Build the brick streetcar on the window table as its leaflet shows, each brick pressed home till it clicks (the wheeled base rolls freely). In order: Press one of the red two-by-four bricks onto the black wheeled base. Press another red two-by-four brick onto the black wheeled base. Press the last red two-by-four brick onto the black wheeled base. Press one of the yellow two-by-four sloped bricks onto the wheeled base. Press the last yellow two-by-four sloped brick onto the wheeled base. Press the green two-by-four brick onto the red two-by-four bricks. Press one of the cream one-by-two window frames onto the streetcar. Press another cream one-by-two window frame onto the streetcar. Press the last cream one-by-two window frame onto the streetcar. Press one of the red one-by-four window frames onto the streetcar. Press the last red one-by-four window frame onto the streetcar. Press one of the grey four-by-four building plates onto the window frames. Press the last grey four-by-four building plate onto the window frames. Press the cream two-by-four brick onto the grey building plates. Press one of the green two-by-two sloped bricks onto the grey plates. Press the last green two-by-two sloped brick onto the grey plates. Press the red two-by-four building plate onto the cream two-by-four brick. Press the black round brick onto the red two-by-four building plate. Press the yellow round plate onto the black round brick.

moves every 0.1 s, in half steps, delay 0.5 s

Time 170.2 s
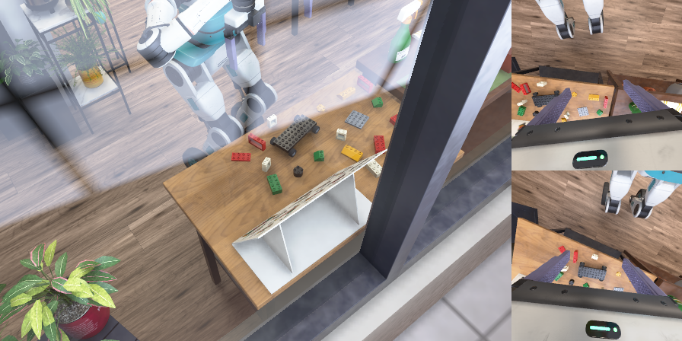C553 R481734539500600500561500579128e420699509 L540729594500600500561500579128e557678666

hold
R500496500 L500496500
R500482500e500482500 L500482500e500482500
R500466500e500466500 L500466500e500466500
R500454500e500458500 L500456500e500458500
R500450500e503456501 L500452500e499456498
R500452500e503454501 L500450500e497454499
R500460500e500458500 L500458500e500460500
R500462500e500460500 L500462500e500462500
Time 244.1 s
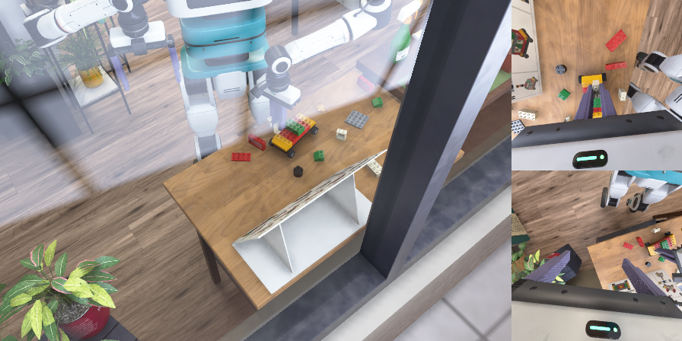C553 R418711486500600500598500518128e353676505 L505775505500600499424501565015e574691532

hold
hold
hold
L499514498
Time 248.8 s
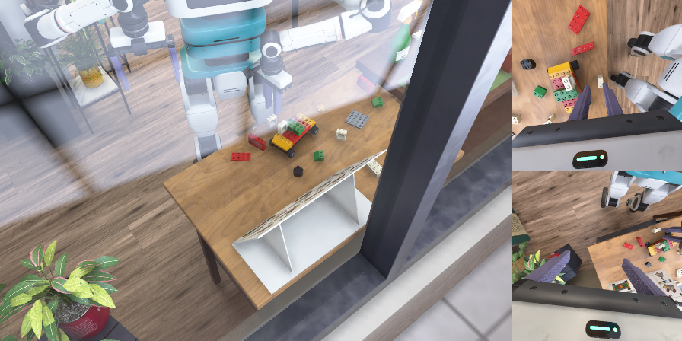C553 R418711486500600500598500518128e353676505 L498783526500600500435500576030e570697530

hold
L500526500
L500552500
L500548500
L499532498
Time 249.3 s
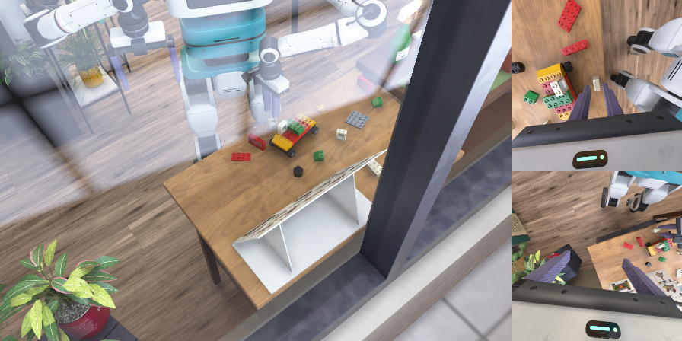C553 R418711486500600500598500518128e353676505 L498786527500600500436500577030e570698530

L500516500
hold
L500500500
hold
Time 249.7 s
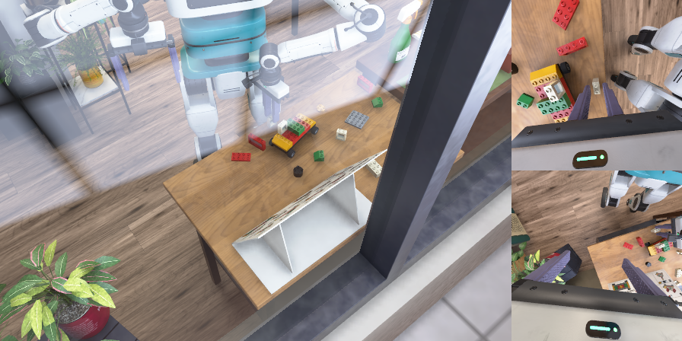C553 R418711486500600500598500518128e353676505 L498794527500600500436500577030e569703530

L500500500500500500478
hold
hold
hold
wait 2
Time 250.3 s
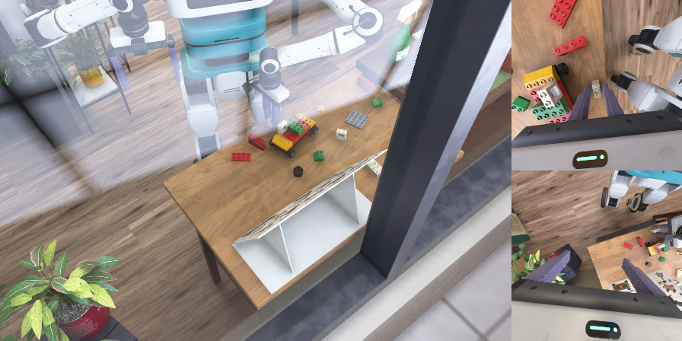C553 R418711486500600500598500518128e353676505 L498796527500600500436500577030e568704530

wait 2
L500448500
L504396499e520438501
L531390492500490500500e536428522
L557410481502482499500e556436547
L583442473503478501500e563458573
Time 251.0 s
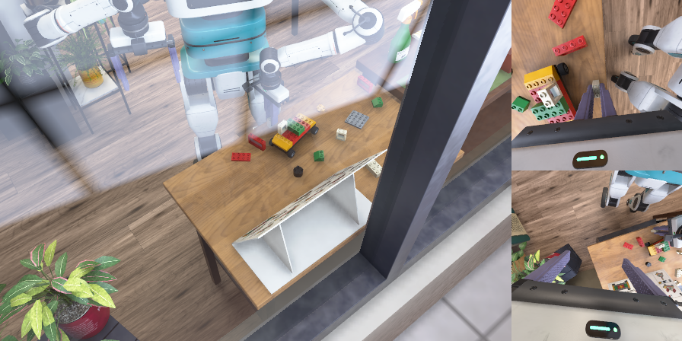C553 R418711486500600500598500518128e353676505 L498796527500600500436500577015e568704530

L593472469502480499500e561476580
L562490481500488500500e532488551
L520496494
hold
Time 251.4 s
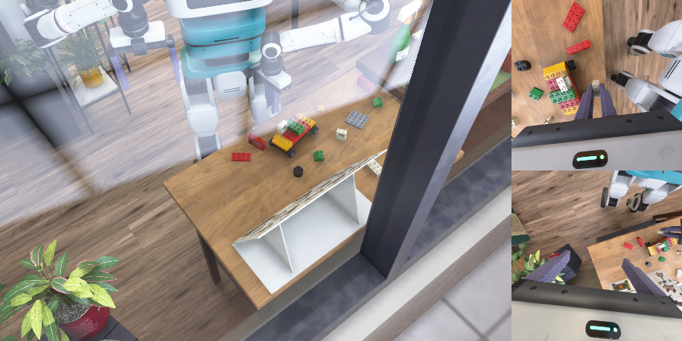C553 R418711486500600500598500518128e353676505 L502776525500600499433500574015e577690536

hold
hold
hold
hold
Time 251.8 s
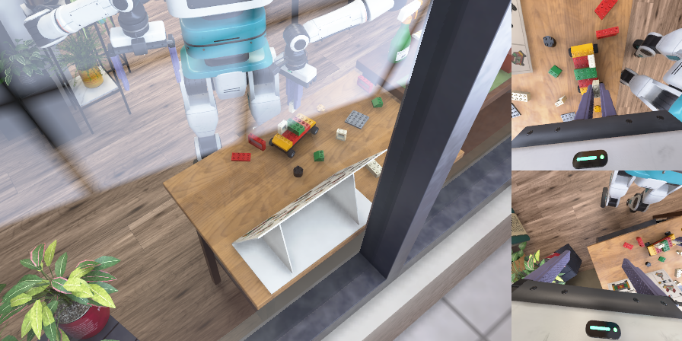C553 R418711486500600500598500518128e353676505 L517770520499600500424499565015e585687547

L503524501
L504544502
L503540501
L502528499
L499522498
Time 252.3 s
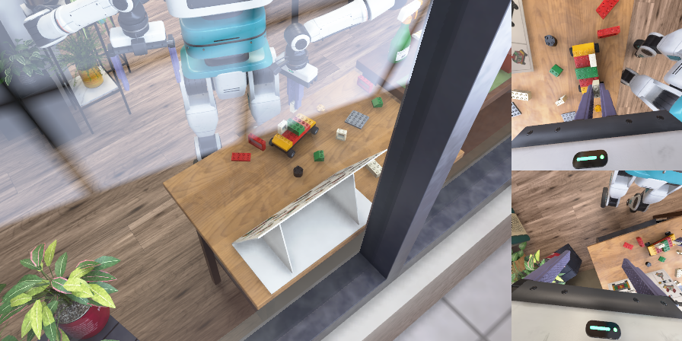C553 R418711486500600500598500518128e353676505 L517770520500600500425500566015e585687547

L498518497
L498516497
L496512498
L497506499
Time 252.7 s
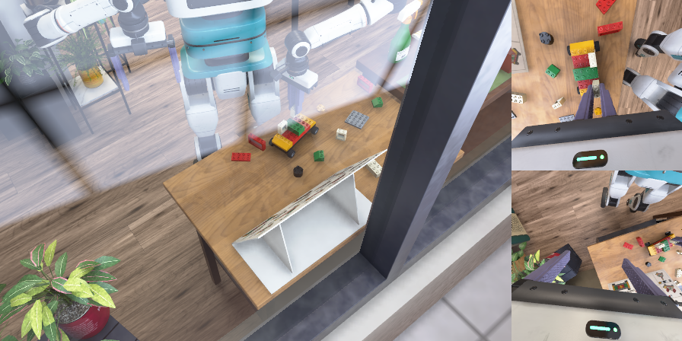C553 R418711486500600500598500518128e353676505 L517778520499600500425500566015e585691547

L498502501
L497502502
L497504502
L499510503
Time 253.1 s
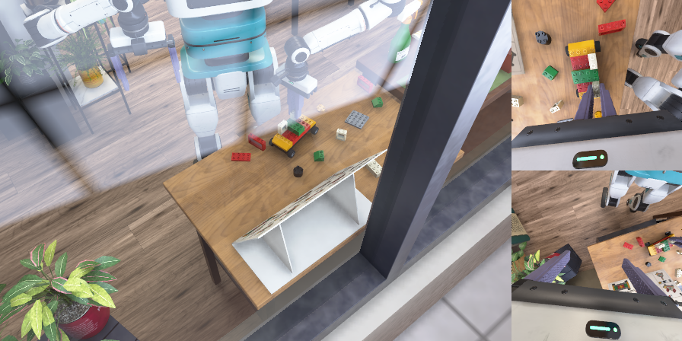C553 R418711486500600500598500518128e353676505 L517782520500600500424500566015e584693546

L501514502
L501514502
hold
hold
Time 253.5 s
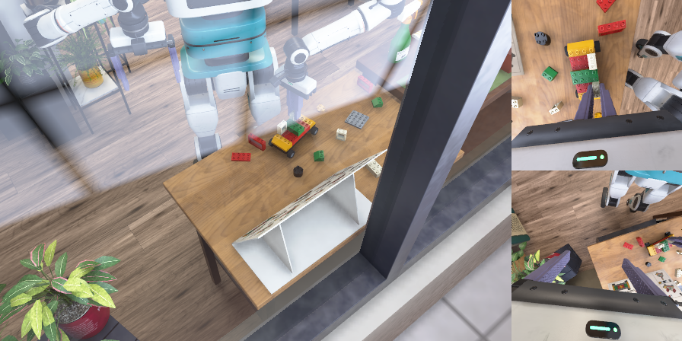C553 R418711486500600500598500518128e353676505 L516782519500600499424500566015e584693545

hold
L502508503
L501504502
L501504502
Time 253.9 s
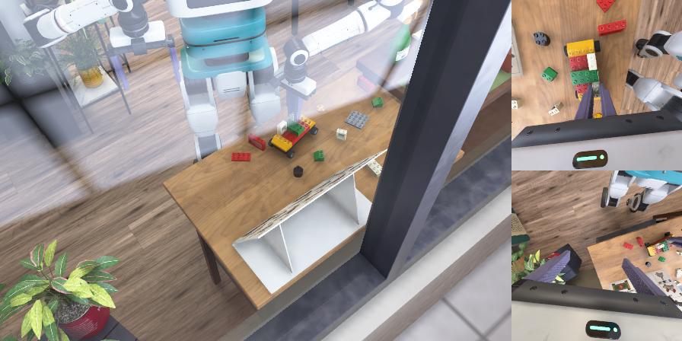C553 R418711487500600500598500518128e353676505 L516783519500600499425500566015e584693545

hold
hold
L501502502500498500515
hold
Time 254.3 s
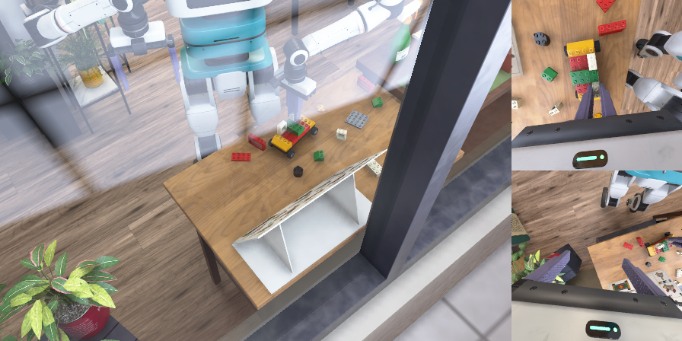C553 R418711486500600500598500518128e353676505 L516783519500600500425500566015e584694545

hold
hold
hold
hold
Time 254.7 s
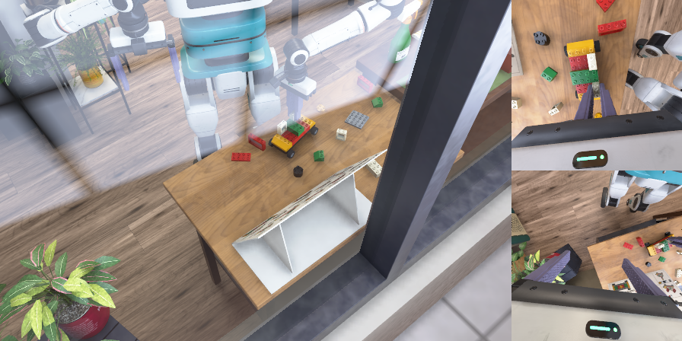C553 R418711486500600500598500518128e353676505 L516783519500600500424500566015e584694545

hold
L500470500
L506444498500506500500e503466505
L538442489500534500500
L574454482502564499500
L593478477502578499500
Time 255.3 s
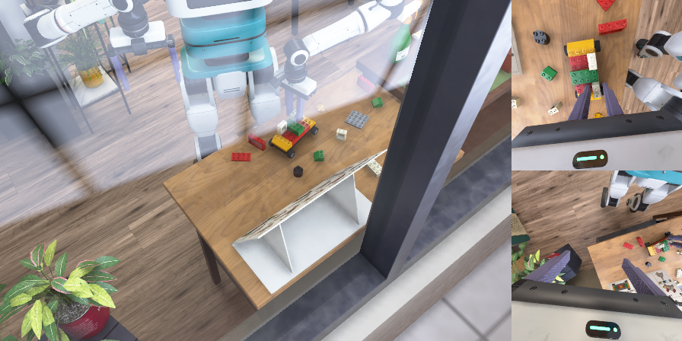C553 R418711486500600500598500518128e353676505 L517783520500600500424500565030e584694545

L599504475500580500500
L599526475500580500500
L594542476502580499500
L584560478501580497500e506510520
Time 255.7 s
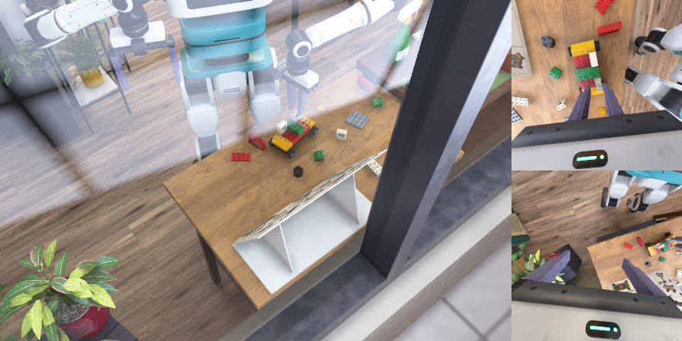C553 R418711486500600500598500518128e353676505 L522773518500600500437500578030e589686553

L570568482499576498500e501510504
L540544492499548498500
L512514497
hold
